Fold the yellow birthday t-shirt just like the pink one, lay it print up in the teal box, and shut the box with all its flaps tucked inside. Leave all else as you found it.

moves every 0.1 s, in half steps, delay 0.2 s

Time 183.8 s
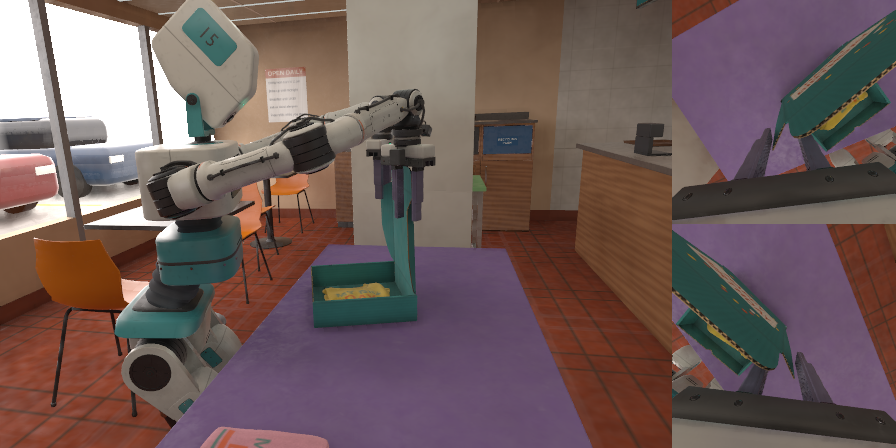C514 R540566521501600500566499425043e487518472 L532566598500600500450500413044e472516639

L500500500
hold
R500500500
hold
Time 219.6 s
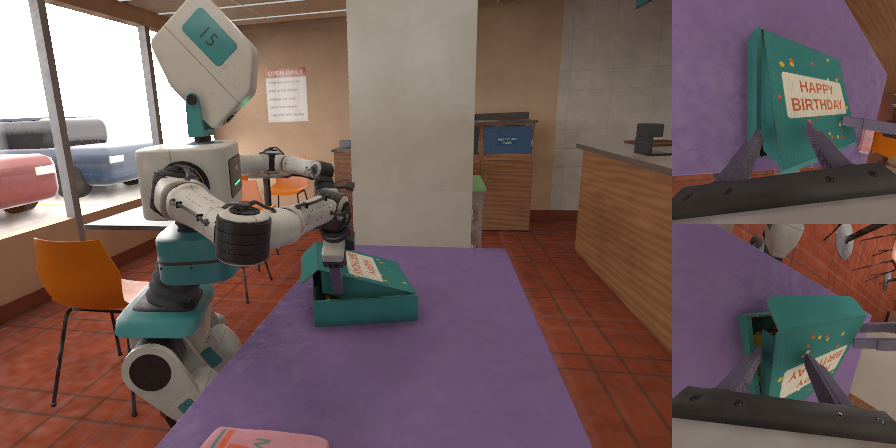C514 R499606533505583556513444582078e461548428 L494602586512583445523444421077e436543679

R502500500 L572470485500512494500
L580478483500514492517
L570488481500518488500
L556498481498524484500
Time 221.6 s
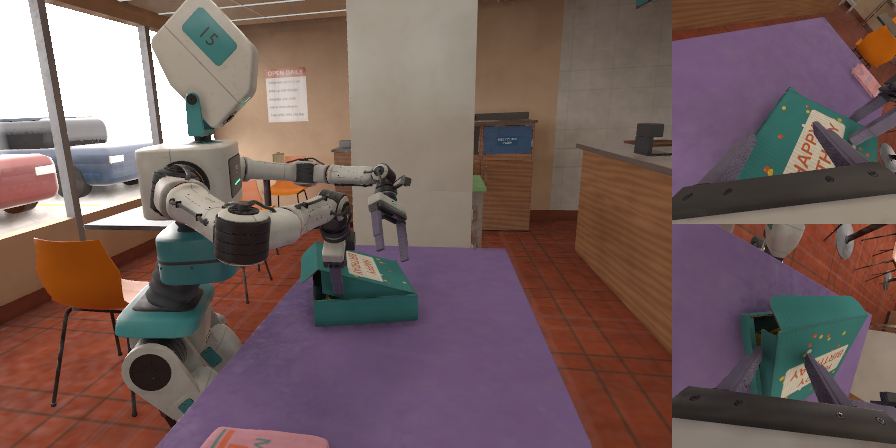C514 R499606532505583556513444582078e461548428 L536603562502576435433453443105e471552645

L504526494500510492500
L500522496
L498518498500500500500
L496514500
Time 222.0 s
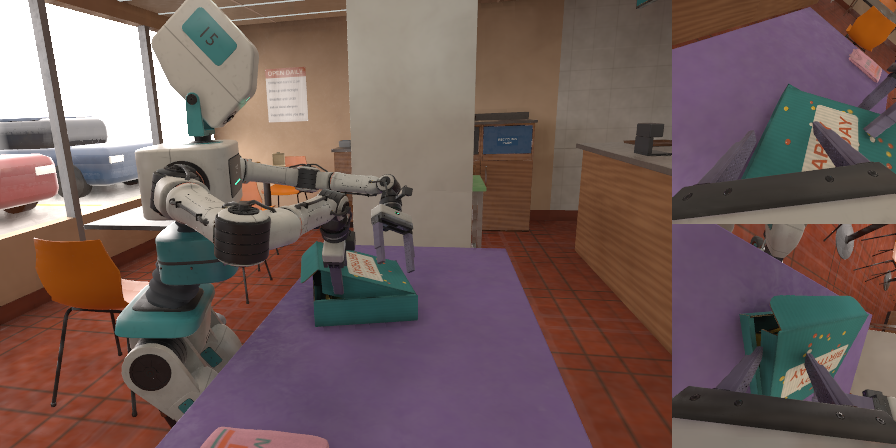C514 R499606532505583556513444582078e461548428 L538610559500575434423458452105e472557640

L494512502
L492510502
L494506500
L496504500
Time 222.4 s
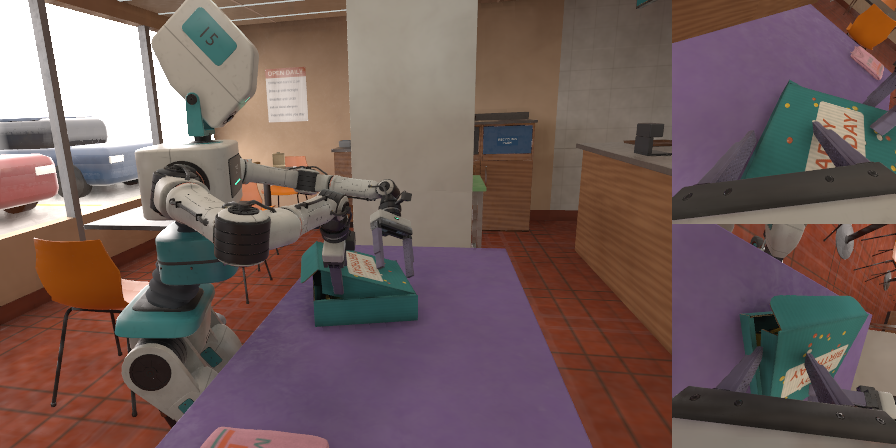C514 R499606532505583556513444582078e461548428 L537613559500575434423458452105e471558641

hold
hold
hold
R500498498
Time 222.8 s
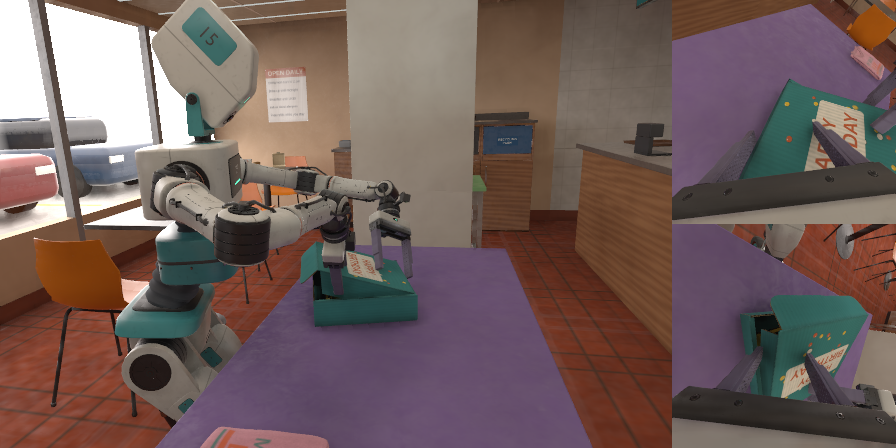C514 R499606532505583556513444582078e461548428 L537614559500575434423458452104e471558641

R500488488
R500476478
R498472478
R494474486498500500500
R478472496488496498500e508474502
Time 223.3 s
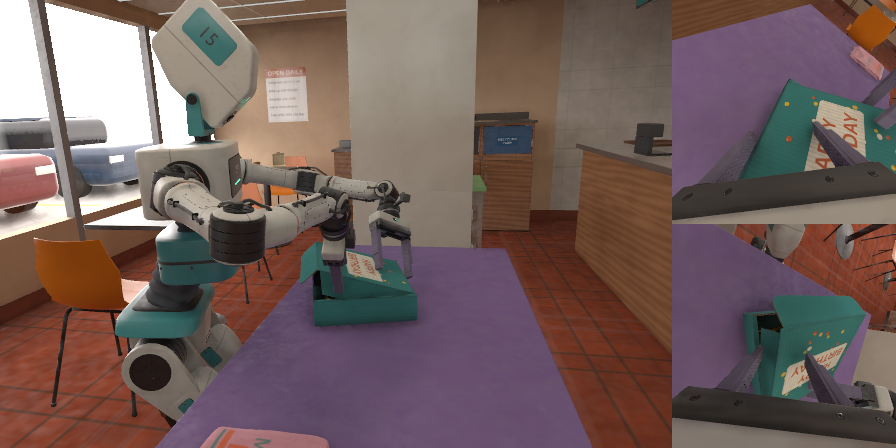C514 R499603530505583556513444582077e459547426 L536614559500575433423458452104e471558641

R458470503480494494500
R430470511474494492500
R412472515474494492500
R412480515474494492500
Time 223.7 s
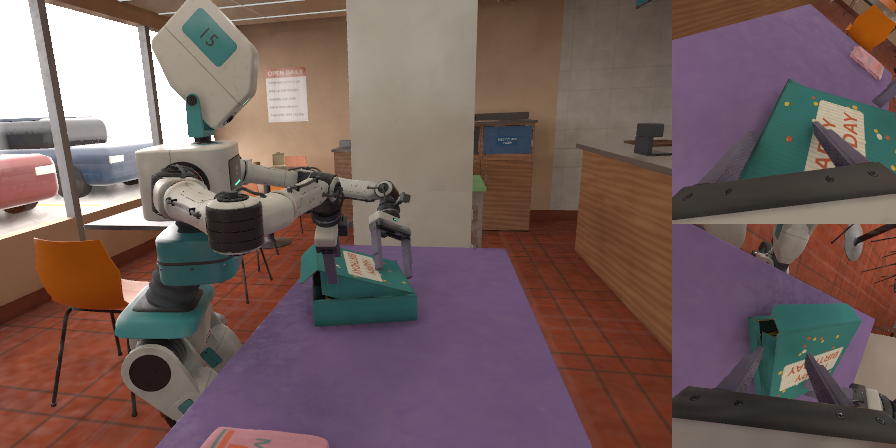C514 R494597528506587549510450586077e460542426 L536614559500575433423458452105e471559641

R420488515474494494500
R438498525476494494500
R455508537480494494500
R463518553482494496500
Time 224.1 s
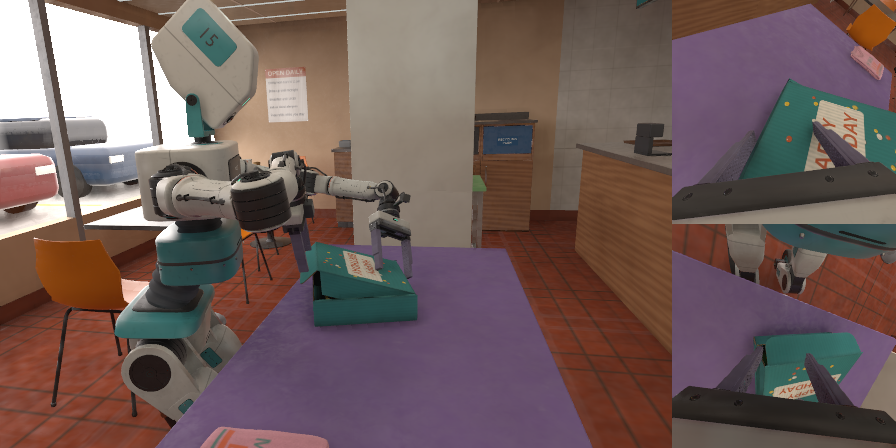C514 R473592532510595529502471596077e475533441 L536614559500575434423458452104e471558641

R469524566482494496500e564476639
R475528570480494494500e550476647
R481530566480494494500
R489532550482494494500
